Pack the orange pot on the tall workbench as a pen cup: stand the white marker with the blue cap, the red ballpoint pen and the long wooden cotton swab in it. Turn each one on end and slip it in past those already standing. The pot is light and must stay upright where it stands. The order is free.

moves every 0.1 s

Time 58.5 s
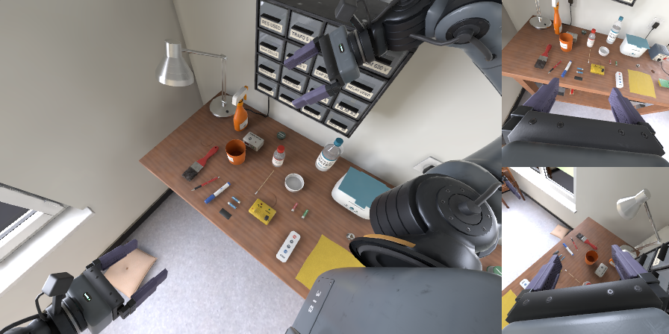C562 R522577345422563506486474595094e635566305 L442621256550558564581496441094e413604141

hold
B501501497
B502504491
B504507482
B507511473
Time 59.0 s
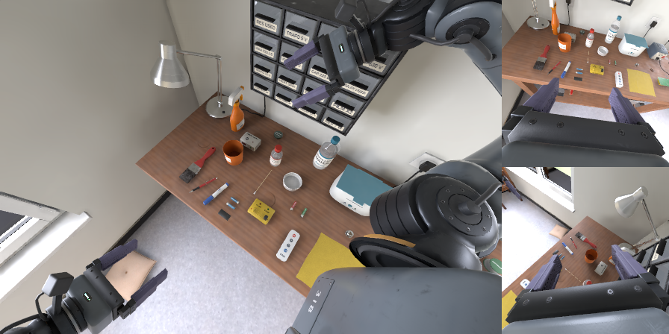C563 R524578340422563507487474596094e636567300 L442622251550558564580496440094e414605136

B510515464
B512518456
B514520448
B516522441
B518525436
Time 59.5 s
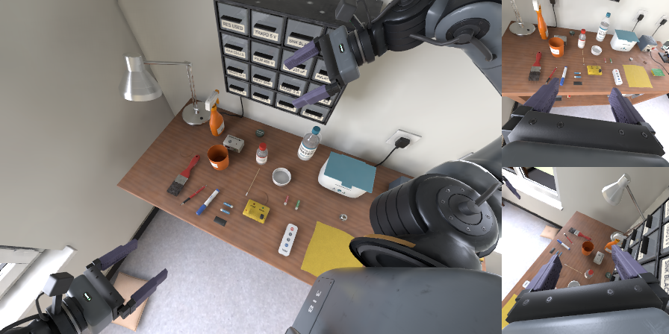C563 R519578343422563508488473596094e631568304 L437622255551558563580496439094e410605138

B519527431
B520528427
B521529424
B522530422
B522530421
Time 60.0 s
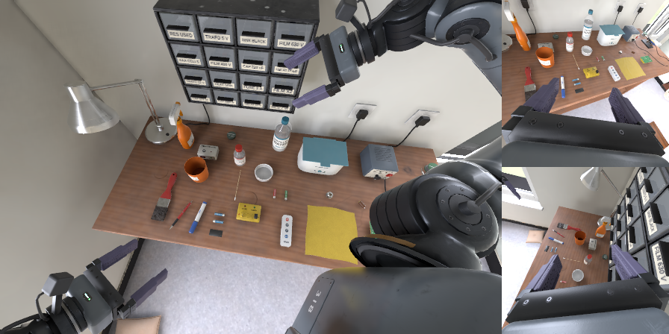C562 R524577343423563509489473596094e635566303 L440621256552558563579496438094e412604139

B522530421
B521530422
B520529425
B520528427
B519527432
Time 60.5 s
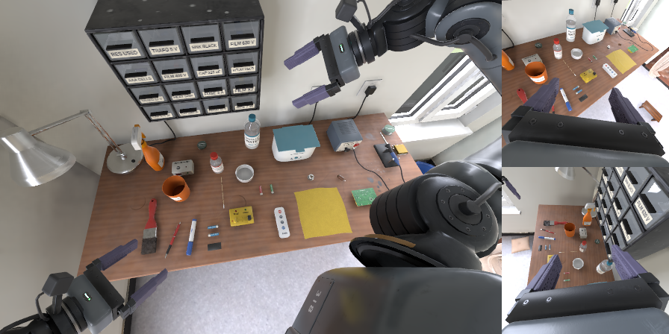C562 R524577344422563508488473596094e635566305 L441621256551558563580496439094e414604139

B517525437
B515522444
B513519451
B511516458
B509513466
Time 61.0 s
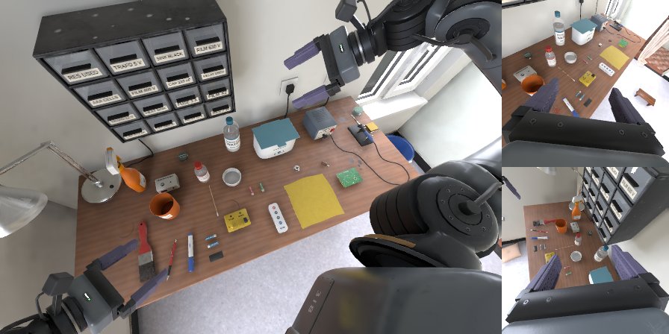C562 R527576344422563507487473596094e639565305 L445619256551558564580496440094e417602141

B507510475
B504507484
B502503493
hold
hold
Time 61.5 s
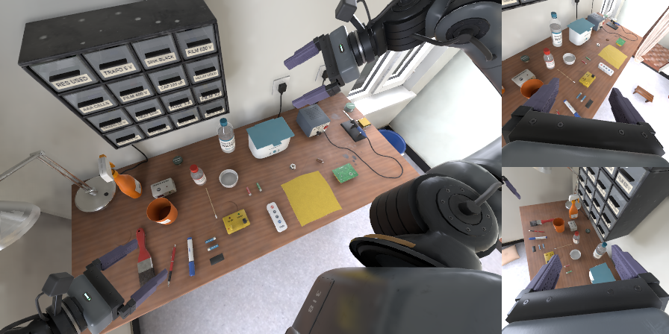C562 R526576345422563506486473595094e639565305 L445619255550558564581496441094e417602141

hold
hold
hold
L502512498497497500460
L504524496493494501460
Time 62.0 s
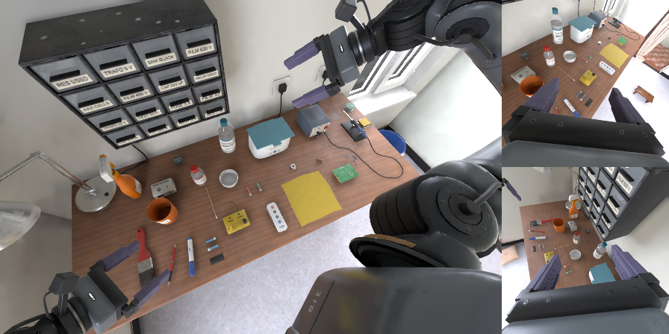C562 R526576345422563506486474595094e639565305 L446623254548561564582495444094e417603140

L505530495490491502460
L504532495488489502500
L504534495487487502460
L504536495487487503469
L503538495488486503500
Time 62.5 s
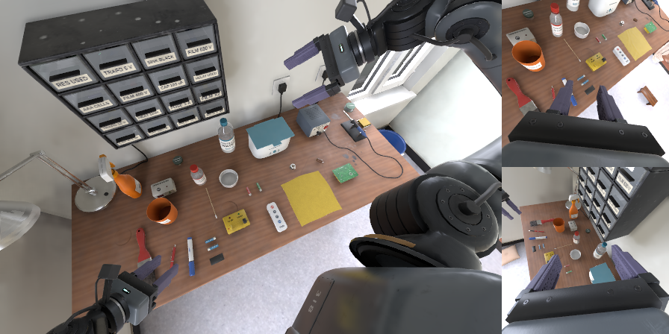C562 R526576345422563506486474595094e639565305 L448642252531576557593488466043e419607142

L502539494488486503500e499503507
L503539494488486504500e498503509
L501538495489485504500
L502538495490485504500
L501538495491485505500e500507515
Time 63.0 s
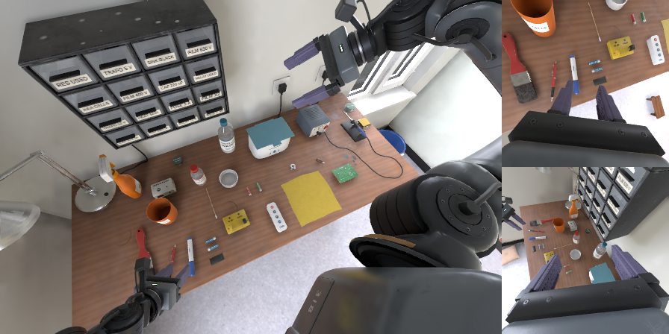C562 R526576345422563506486474595094e639565305 L449664249510588545599490496044e420612147

L500537496491485505500e500507517
L498537497491485505500e505514519
L500540497493486504500e510518515
L500541498495488504500e512518509
L499535499497493503500
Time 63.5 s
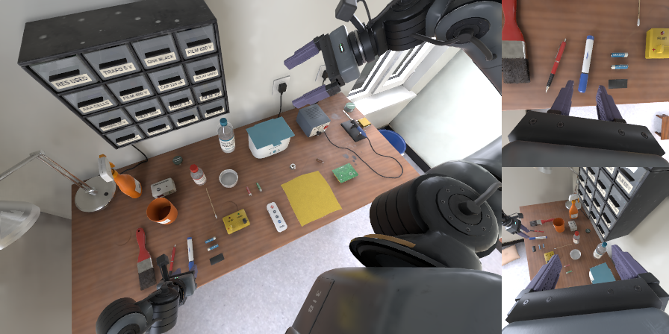C562 R526575345422563506486474595094e639565305 L449686247493594533598499522044e423619155

L500525501
L500514501
L500505500
L500501500
hold
hold
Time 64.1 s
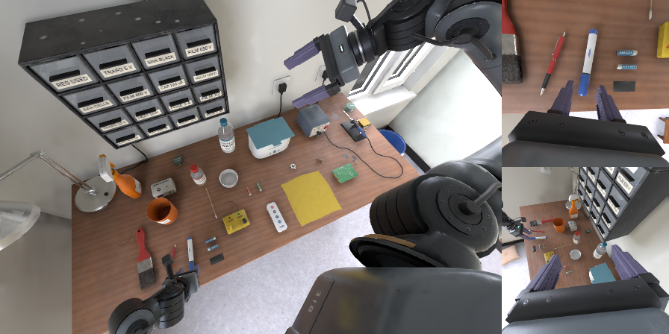C562 R526576345422563506486474595094e639565305 L449691248492594533597500523044e425622154

L499507500
L498514501
L499515500
L500512501
L500509500
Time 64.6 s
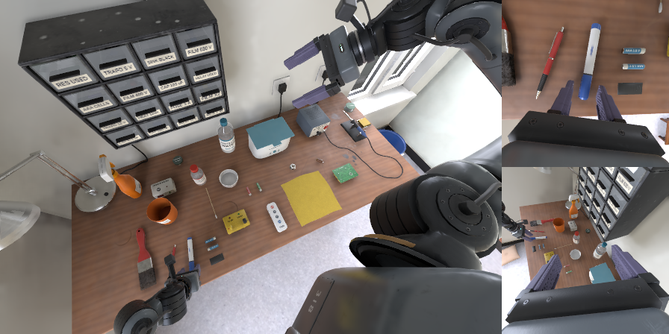C562 R526576345422563506486474595094e639565305 L448697248492594533597500523044e427623153

L500506500
L500504500
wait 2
L500500500500500500460
L499500500500500500460
L499500500500500500460
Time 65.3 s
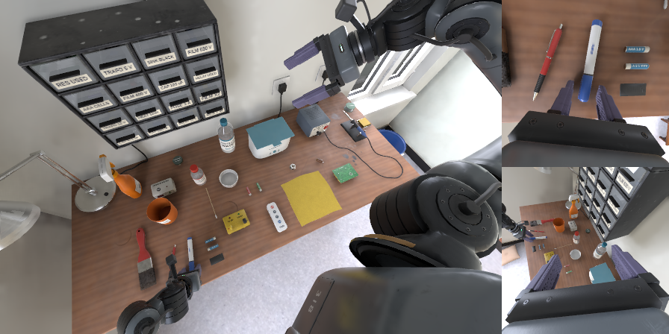C562 R526576345422563506486474595094e639565305 L448699248492594533597500523044e427623153

hold
hold
L500500500500500500472
hold
hold
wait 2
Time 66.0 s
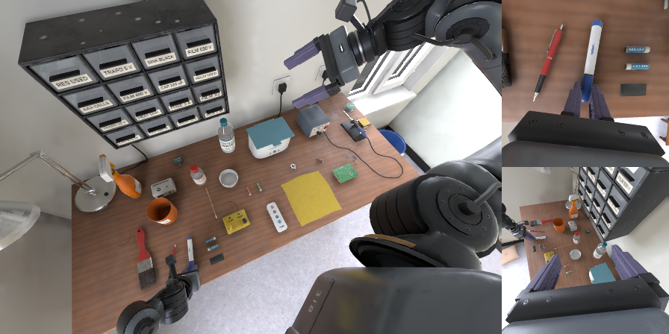C562 R526576345422563506486474595094e639565305 L448699248492594533597500523019e427623153

L500484500
L500470501500499499500
L498467505501495496500
L497471509503490493500
L496479510504486491500
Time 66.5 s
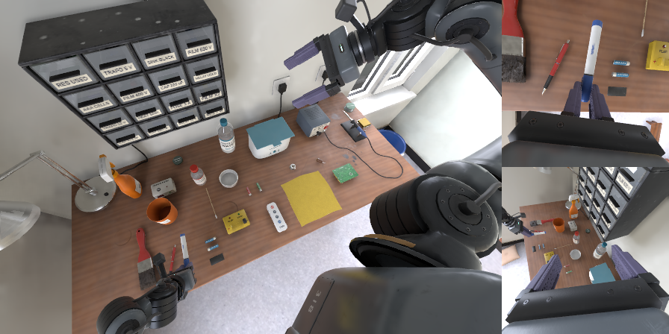C562 R526576345422563506486474595094e639565305 L447685250495593536594492533019e424621155

L496486510505485491500
L495489511505485490500
L494489513505485490500
L493488515505485490500
L494488515504486489500
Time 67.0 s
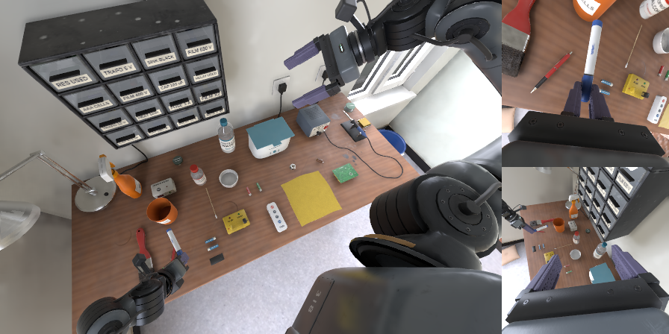C562 R526576345422563506486474595094e639565305 L444678258502590544577471557019e424620155

L493488516504486489500
L491487518504486489500
L491487518503486488500
L491486519503486488500
L491485519503486488500
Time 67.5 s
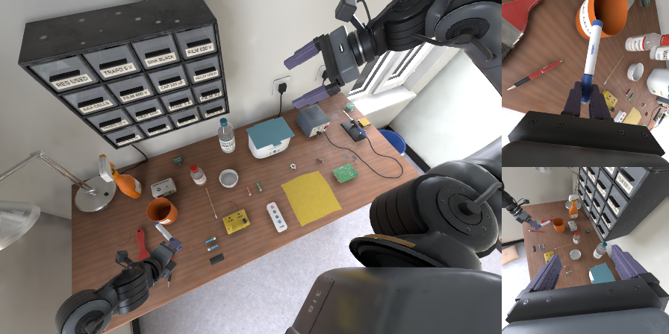C562 R526576345422563506486474595094e639565305 L439671268509586551550452572019e424621159

L491486519503486488500
L492486518502486488500
L492485518502487488500
L491485519502487487500
L490485519502487487500
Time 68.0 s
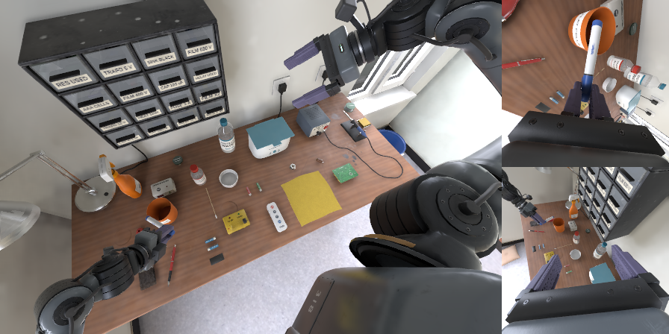C562 R526576345422563506486474595094e639565305 L434663278515581557517441579019e424621165

L491485518502487487500
L491485518501487487500
L491486519501488486500
L491486519501488486500
L491486518501488486500
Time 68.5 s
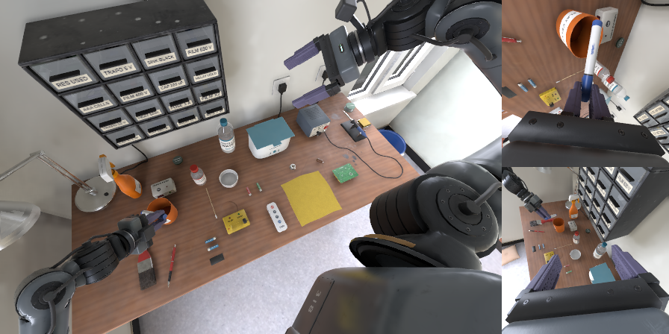C562 R526576345422563506486474595094e639565305 L430655288522574563481440577019e424620173

L491487518500488486500
L491487519500489486500
L491487519500489486500
L491489517500489485500
L492490516500489485500
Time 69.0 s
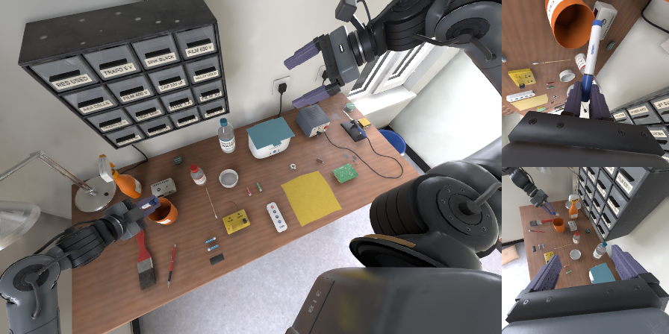C562 R526576345422563506486474595094e639565305 L424648298528568568449450570019e424619182

L493490515499489485500
L494491514499490485500
L494492513499490484500
L495494511499490484500
L495495509499490484500
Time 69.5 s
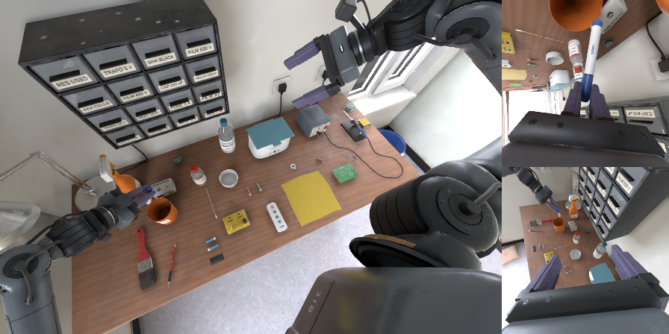C562 R526576345422563506486474595094e639565305 L421644306533560573424471558019e425618189

L497496508498491484500
L497498507498491484500
L498499506498492485500
L499502503498494487500
L499503502498495490500
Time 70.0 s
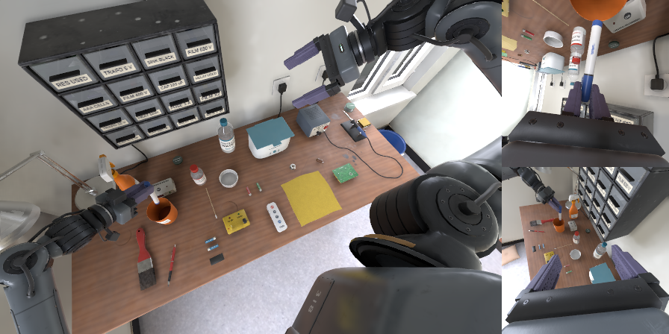C562 R526576345422563506486474595094e639565305 L420643309538553576412497547019e427619192

L500502501499497495500
hold
hold
hold
L499512500500500499500
L499523500
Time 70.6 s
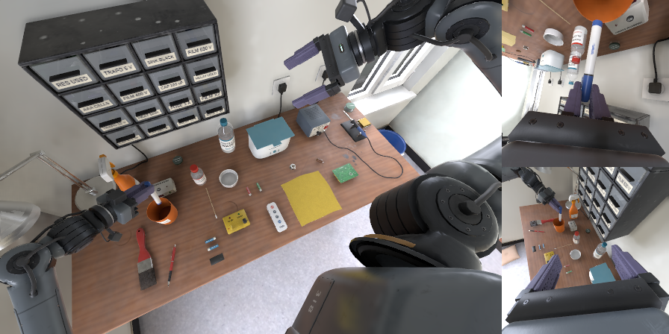C562 R526576345422563506486474595094e639565305 L420646309539552576411500545019e428620193

L500527499
L500527499
L500528499
L499528500
L499527500
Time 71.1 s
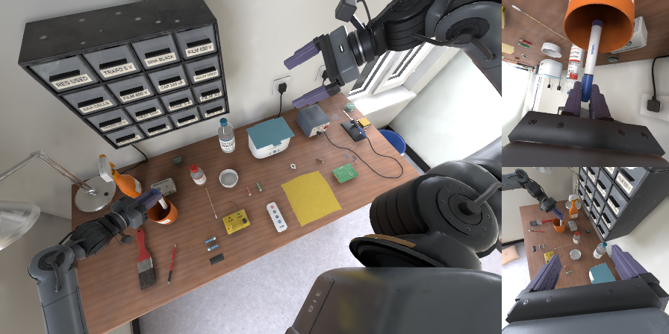C562 R526576345422563506486474595094e639565305 L420661308539552576411500545019e431623193

L500524499
L501518499
L500511500
L499507500
L499507500
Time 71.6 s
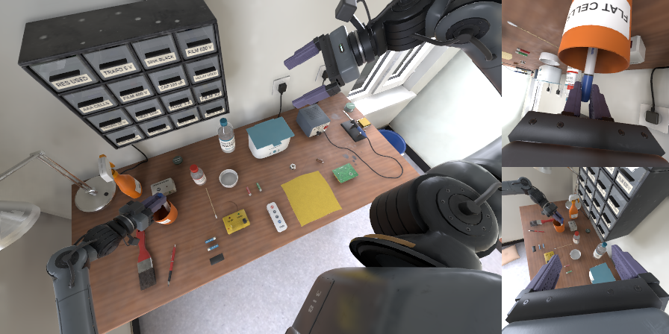C562 R526576345422563506486474595094e639565305 L420670308539552576411500545019e432624194

hold
L500501500
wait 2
L500500500500500500516
hold
L500500500
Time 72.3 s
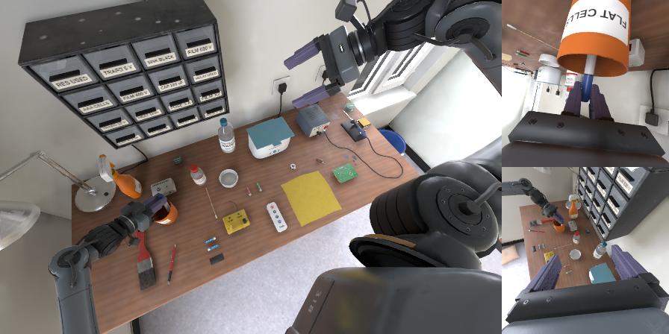C562 R526576345422563506486474595094e639565305 L420671308539552576411500545021e432624194

hold
hold
hold
L498498497
L496493491
L493486485
